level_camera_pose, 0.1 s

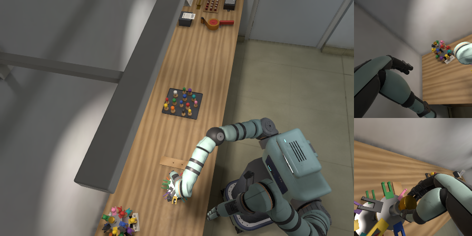R -83 1237 322, 0 100 0, -42 0 91, 25, tips 12 20 104, 18 58 105, 4 58 105. L 109 858 117, 0 100 0, 95 0 30, 81, tips 13 10 103, 18 -89 104, 3 -90 105. Base. Camera 1498, -5 87 49, 100 6 0
R479809331500600500458500591025t500500500i500500500m500500500 L527714279500600500595500530081t500500500i500500500m500500500 B500500500

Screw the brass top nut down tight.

R479809331500600500458500591010t502514497i499490497m499498500 L527714280
